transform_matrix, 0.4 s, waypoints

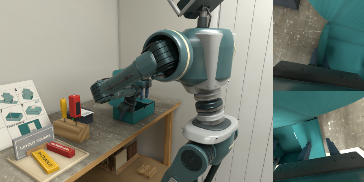R 501 -192 99, 0 1 -100, 14 -99 -1, 50. L 482 37 25, 46 7 -89, 14 -99 0, 9. Base. Camera -367 804 507, 66 -70 -27, -73 -69 0
right matrix: 0.990 0.139 0.002 0.501 0.139 -0.990 0.013 -0.192 0.004 -0.013 -1.000 0.099; gripper: 0.050
left matrix: 0.879 0.138 0.456 0.482 0.121 -0.990 0.066 0.037 0.460 -0.003 -0.888 0.025; gripper: 0.009
base: 0.000 0.000 0.000

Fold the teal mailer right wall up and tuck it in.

right matrix: 0.965 0.136 0.223 0.508 0.130 -0.991 0.042 -0.196 0.226 -0.011 -0.974 0.061; gripper: 0.033
left matrix: 0.871 0.139 0.472 0.482 0.123 -0.990 0.066 0.037 0.476 0.000 -0.879 0.023; gripper: 0.000
